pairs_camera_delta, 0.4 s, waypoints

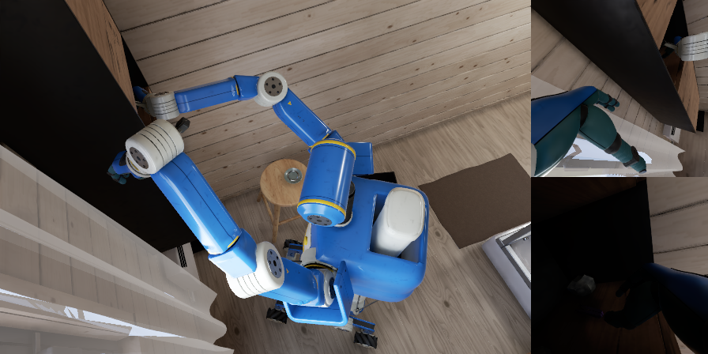R -465 -223 1143, -77 40 49, -14 -86 48, 20, tips 15 22 124, 15 71 125, 6 44 74. L -264 8 776, 8 47 88, 96 19 -19, 96, tips 15 12 123, 21 -106 124, 4 -106 125. Base. Camera 2152, -8 -47 -88

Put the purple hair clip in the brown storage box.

R: position x=-63 y=+19 z=+11 rotation rx=+0.5 ry=+2.6 rz=-1.5 thumb thumb_x=+0 thumb_y=+0 thumb_z=+0 index index_x=+0 index_y=+0 index_z=+1 middle middle_x=+0 middle_y=+0 middle_z=-1 | L: position x=-1 y=+1 z=+0 rotation rx=+0.1 ry=+0.0 rz=+0.0 | base forward=+0 left=+0 turn_left=+0.0
